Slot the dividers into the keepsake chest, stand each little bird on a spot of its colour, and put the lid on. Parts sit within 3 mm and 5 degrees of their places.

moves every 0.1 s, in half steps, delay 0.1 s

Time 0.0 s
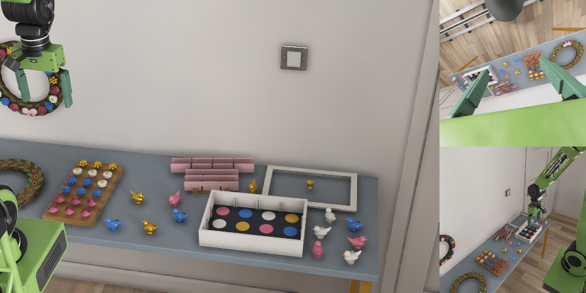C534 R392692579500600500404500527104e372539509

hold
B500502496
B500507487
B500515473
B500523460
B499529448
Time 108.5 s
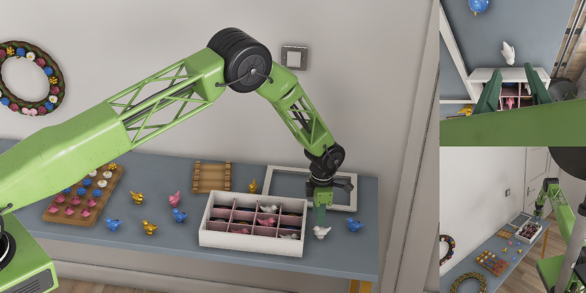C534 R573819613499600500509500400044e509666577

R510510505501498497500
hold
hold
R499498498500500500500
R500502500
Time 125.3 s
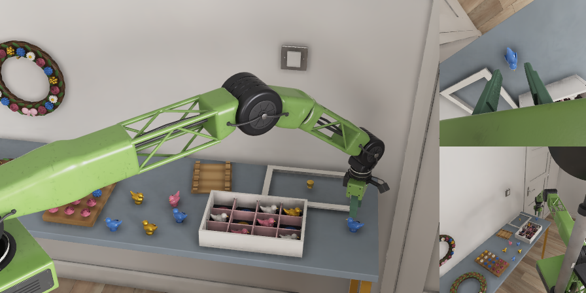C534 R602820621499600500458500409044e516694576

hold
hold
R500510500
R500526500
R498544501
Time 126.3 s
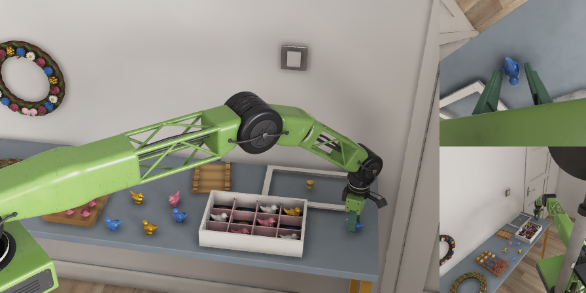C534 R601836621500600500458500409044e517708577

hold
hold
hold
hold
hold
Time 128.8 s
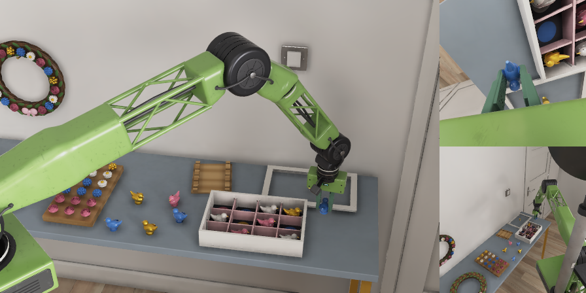C534 R573816620500600500415500552026e508667581

R453500497500578500500
R454500497500578500500
R455498499501578502500
R453500499499578503500
R453500497498578501500
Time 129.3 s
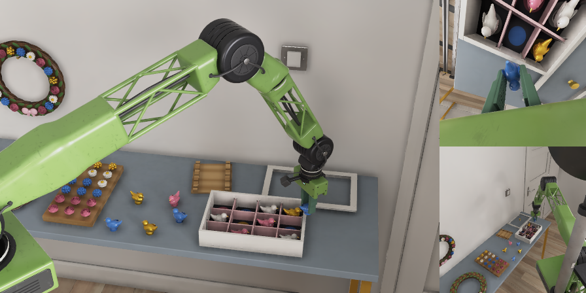C534 R561816619500600500465500594026e504660583

R454500497500576500500
R459500497500570500500
R472508499500550500500
R483514500500528500500
R494510500501512502500
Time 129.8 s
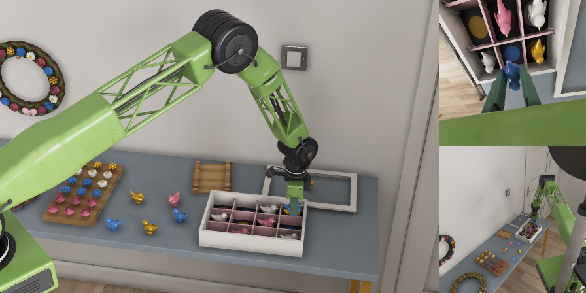C534 R552818618500600500517500599026e501656585

R498504501
R500500500500500500500
hold
hold
R498514501
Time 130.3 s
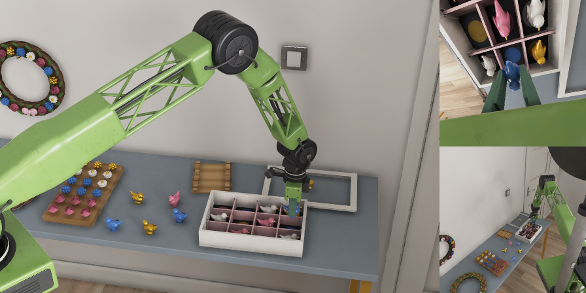C534 R552818618500600500519500598026e501657585

R498528501
R501544502
R501552502
R500554500
R500546500
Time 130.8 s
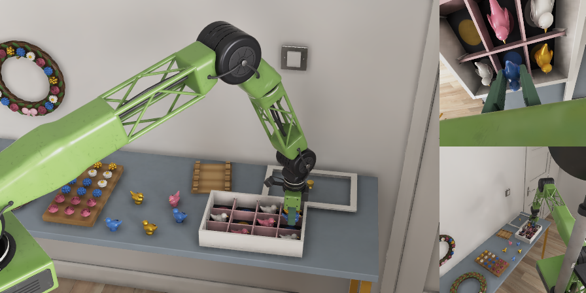C534 R552830619500600500518500598026e503666587

R500532500
R500522500
R500510500
hold
R500500500
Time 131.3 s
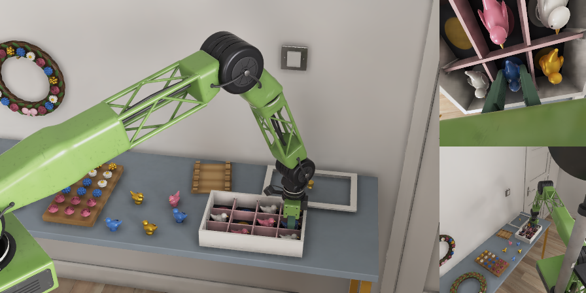C534 R552835619500600500518500598026e504671588

hold
R500500500500500500510
R500500500500500500505
hold
hold
R500498500
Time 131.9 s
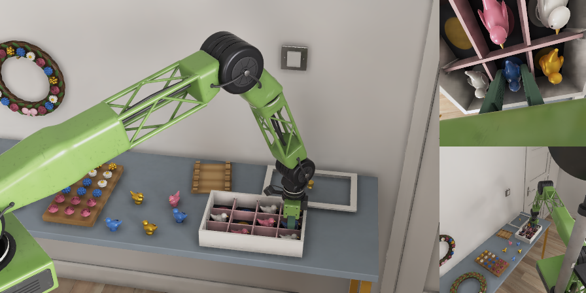C534 R552835619500600500518500598031e504671588

R500484500
R500466500
R500440500
R496426501500496500513
R480440505500484500500
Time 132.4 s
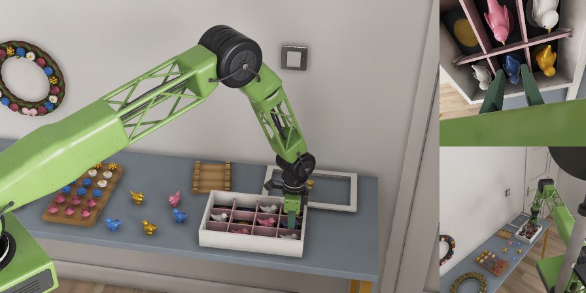C534 R552826619500600500518500598031e502661586

R463464509500468500500
R441486512498448501500
R423494516498434501500
R416500519500428500500
R414500520500426500500
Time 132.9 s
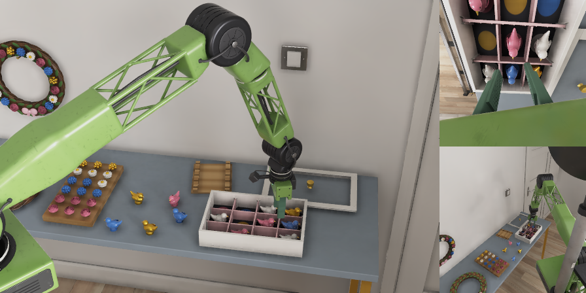C534 R537819622500600500475500597044e494651592

R413500518500424500500
R414500520501424502500
R414500520499424503500
R413500518498426501500
R414500520500426500500
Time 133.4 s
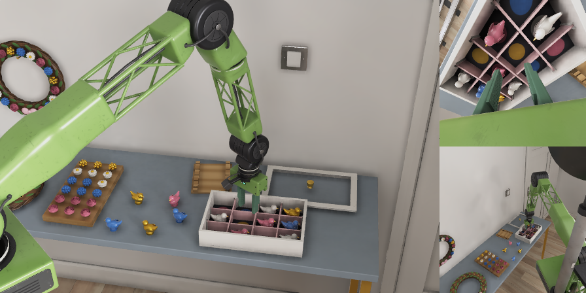C534 R513819626500600500417500556044e483646602

R414500520500424500500
R413500518500424500500
R413500518501426502500
R416500519499426503500
R414500521500424500500
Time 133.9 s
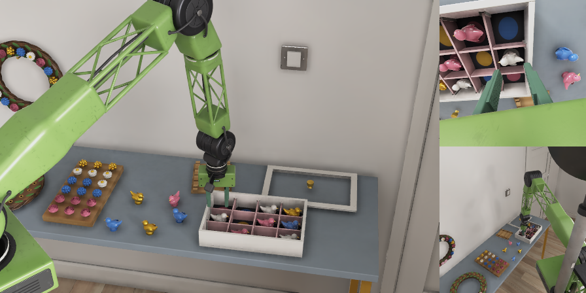C534 R490819631500600500401500489044e471643613

R412500520500424500500
R415500517500426500500
R423500516500432500500
R431502515498440501500
R453506510498460501500
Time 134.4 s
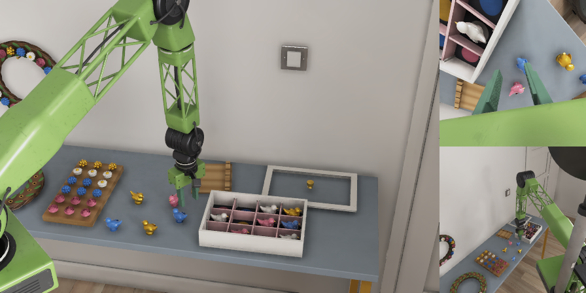C534 R467819636501600500430501429044e456641623

R476512504500480500500
R491510499500492500500
hold
R498500501500500500500
hold
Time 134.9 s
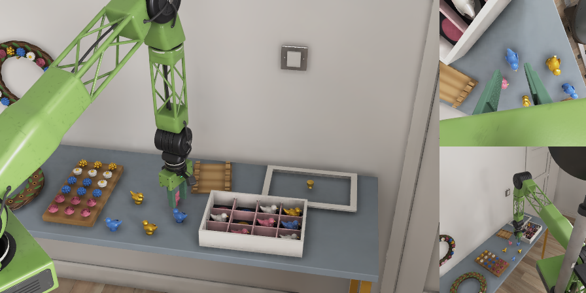C534 R462820636500600500441500419044e455642626

R499502498
R499510498500496500500
R499518498500492500500
R500520500500494500500
R500516500500496500500
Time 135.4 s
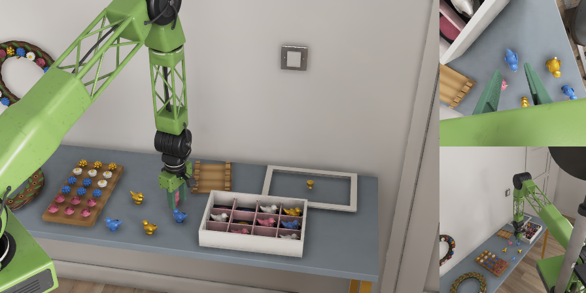C534 R462823636500600500444500417044e455645626

R500516500
R500516500500498500500
R500516500
R499514498499498498500
R500514500
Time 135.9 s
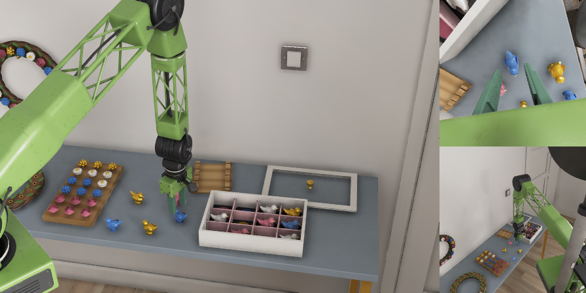C534 R462828636500600500446500416044e456649628

R500514500499498498500
R500524500
R500538500
R500538500
R500526500499500498475
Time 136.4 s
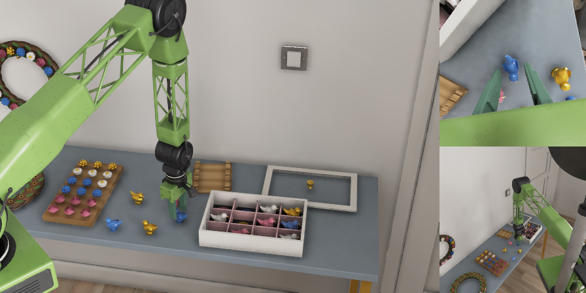C534 R462834636500600500447500415044e458656630

R500512500
hold
R500500500
hold
R500488500
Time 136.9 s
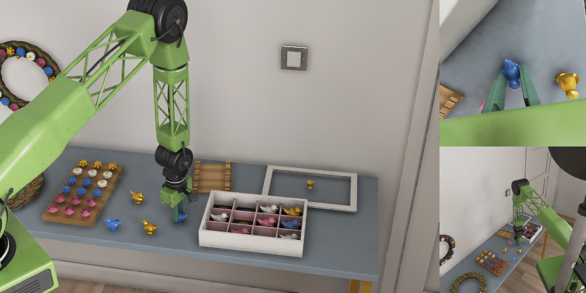C534 R462837636501600500447500415025e458658631

R500472500
R500462500
R499460498
R500458500
R500458500501500502500
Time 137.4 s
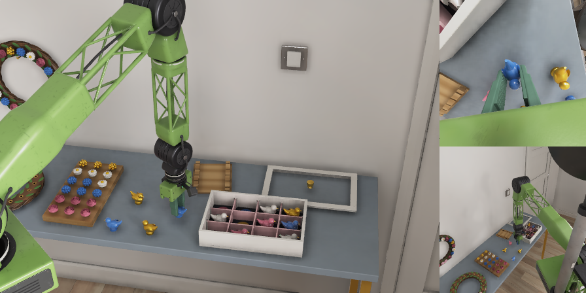C534 R462828636501600500447500415025e456649628

R503460501
R508460499500512500500
R517460500500524500500
R526466502498536501500
R537482502497554499500
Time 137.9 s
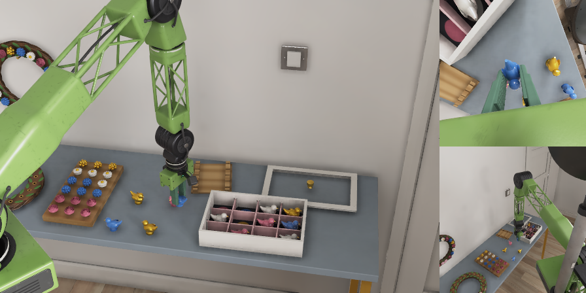C534 R465817636500600501437500422025e456639623

R548494504497568499500
R556498504499580498500
R559500505499582498500
R554500504500578500500
R553500505500576500500
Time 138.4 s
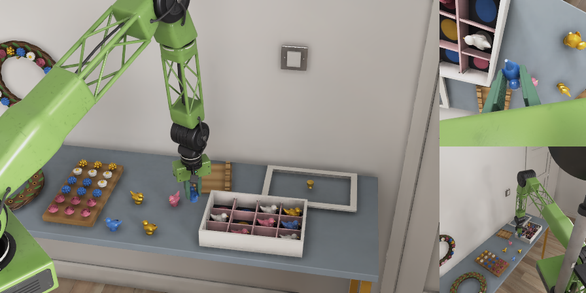C534 R478816637500600499403500477025e463640618

R552500503500576500500
R552500503501576497500
R552500503501574497500
R552500503500574500500
R553502505500576500500
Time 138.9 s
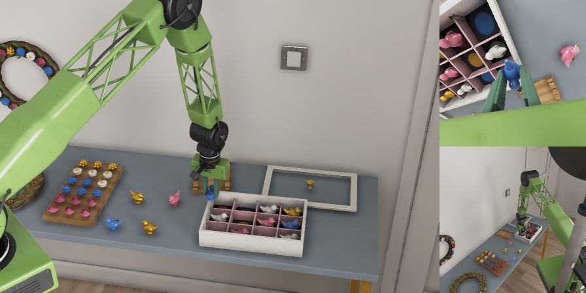C534 R492816639500600500411500546025e470642613

R553502505500576500500
R552498503500576500500
R554498502500576500500
R553500505502576499500
R551500506502574499500
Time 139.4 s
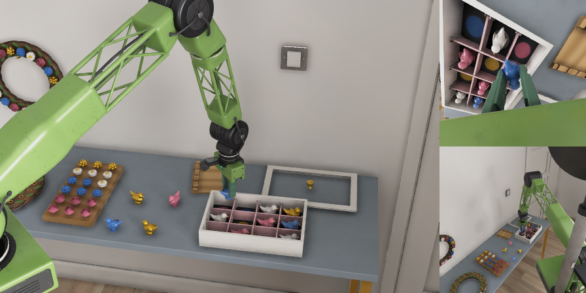C534 R506816640499600500464500593025e477646609

R550500504500572500500
R543504502500562500500
R529510503499542498500
R515512501499522498500
R506508500500508500500
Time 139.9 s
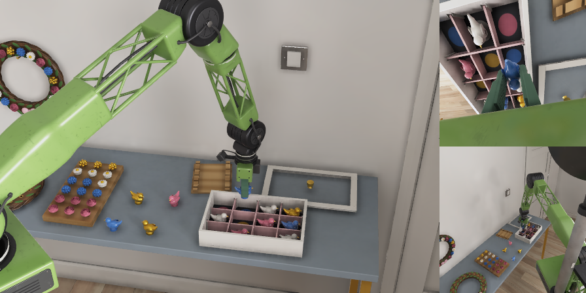C534 R517817641500600500516500599025e481650607

hold
hold
hold
R500514500500502500500
R500528500
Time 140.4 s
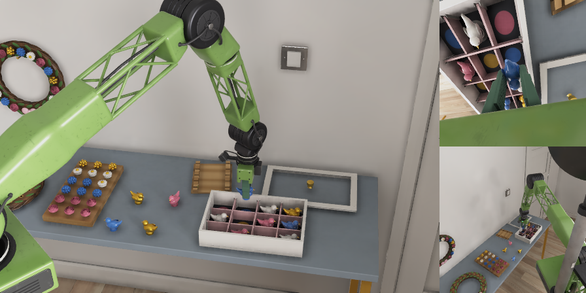C534 R517820641500600500519500598025e482651607

R500544500
R500552500
R500552500
R500548500
R500534500
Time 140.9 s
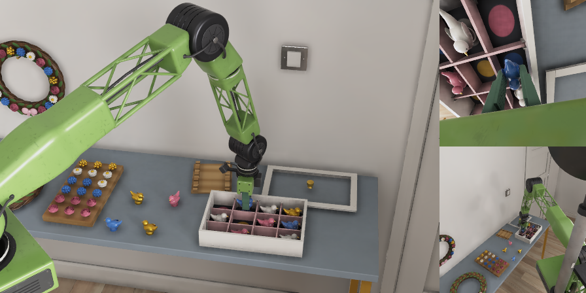C534 R518832641499600500519500598025e484662609

R500522500
R500510500
hold
hold
hold
R500500500500502500510
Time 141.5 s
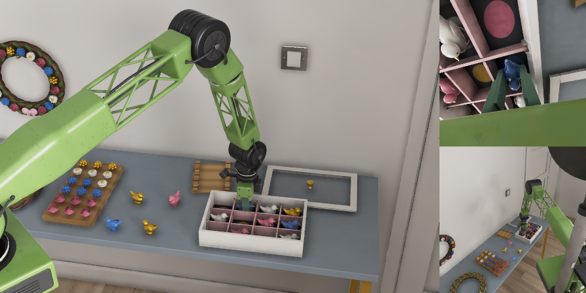C534 R517835641500600500519500598025e485665610

R500500500500502500506
hold
hold
R500492500
R500478500
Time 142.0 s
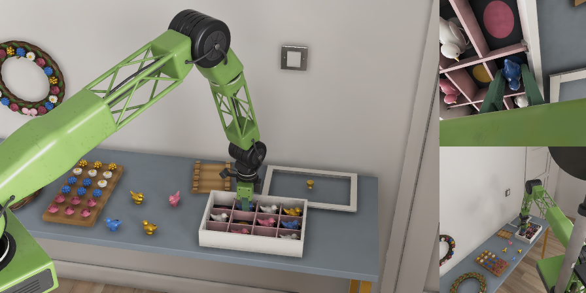C534 R517834641500600500520500598031e485665610

R500456500
R500434500
R500432500500500500513
R500448500
R500472500
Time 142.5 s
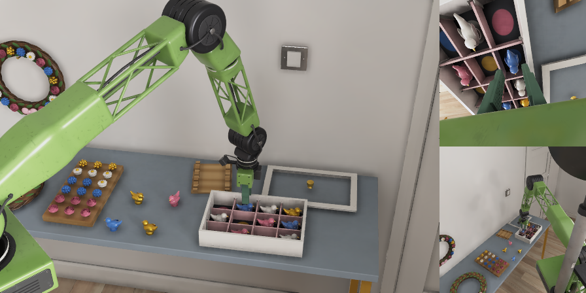C534 R517820641500600500520500598044e482652607

hold
R500498500
hold
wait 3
R501500502 B501500505
B501500519
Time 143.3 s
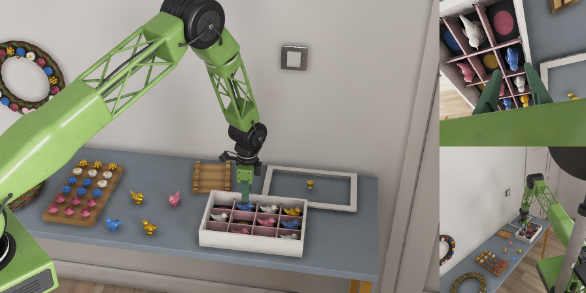C534 R517818641500600500520500598044e481651608

B500500537
B500500551
B500499558
B500499556
B501499546
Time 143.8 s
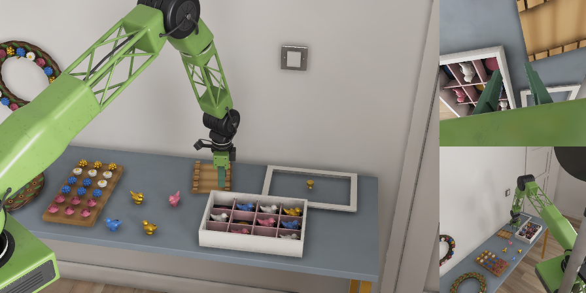C534 R490818666500600500504500600044e457651629

B501500530
hold
hold
hold
hold
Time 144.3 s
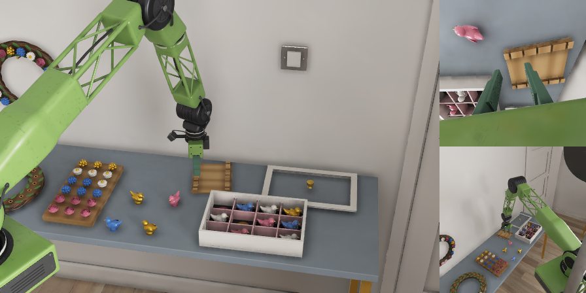C534 R477818676500600500496500600044e450651634

hold
hold
R486500496500504500500
R467500490500510500500
R437500482499518498500
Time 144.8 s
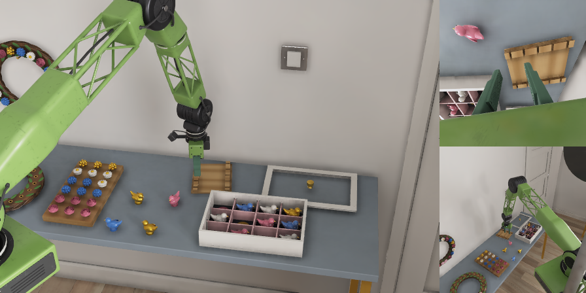C534 R475818675500600500499500600044e448650635

R413500475499524498500
R399500472500528500500
R396500469500530500500
R396500469500530500500
R395500471499528503500
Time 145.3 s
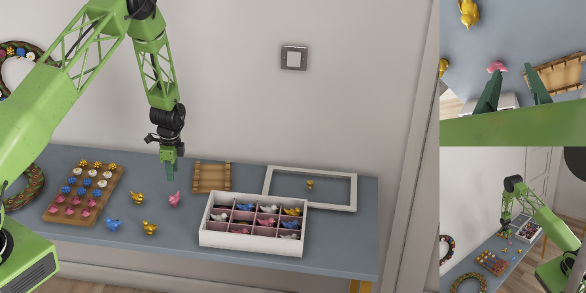C534 R451819668501600500523500597044e434643640

R401500471499528503500
R415502475500524500500
R441508482500516500500
R467512490498508501500
R488510496498504501500
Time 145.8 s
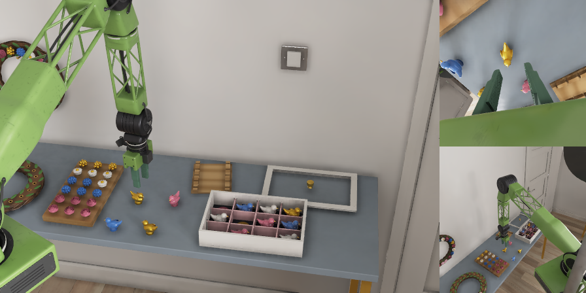C534 R429819661500600500542500591044e422642645

hold
hold
hold
hold
hold
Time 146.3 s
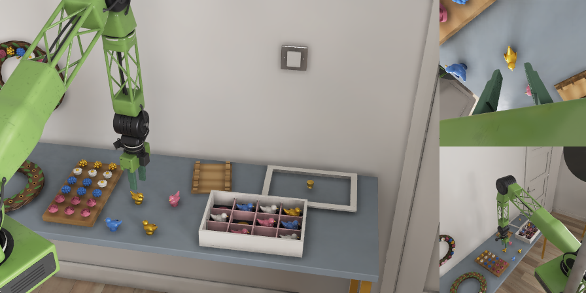C534 R428820661500600500543500590044e422643645

R502500499
hold
hold
hold
R497510499500508500500
R495522498500516500500
